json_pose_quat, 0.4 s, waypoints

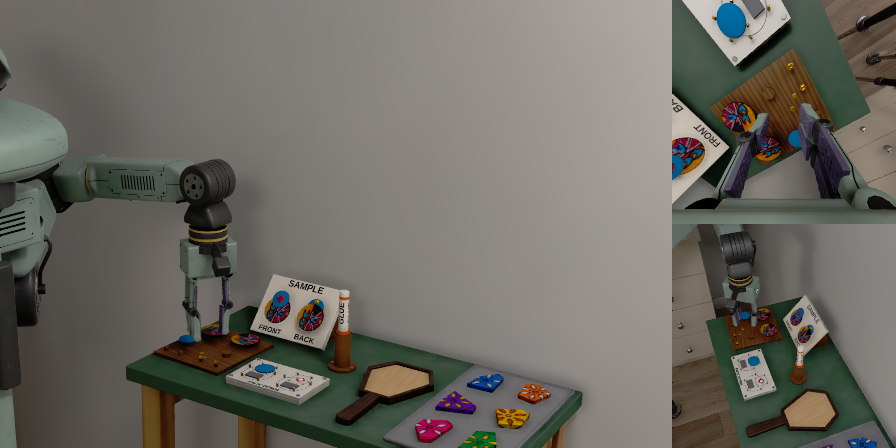R 546 -125 55, 0 -1 -100, -85 52 0, 38. Camera -756 -1289 757, 78 55 -29, 58 -81 3
{"arm": {"position": [0.546, -0.125, 0.055], "rotation": [0.001, 0.489, -0.872, 0.003], "gripper": 0.038}}

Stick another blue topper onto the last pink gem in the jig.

{"arm": {"position": [0.549, -0.077, 0.045], "rotation": [-0.002, 0.356, -0.934, 0.001], "gripper": 0.039}}
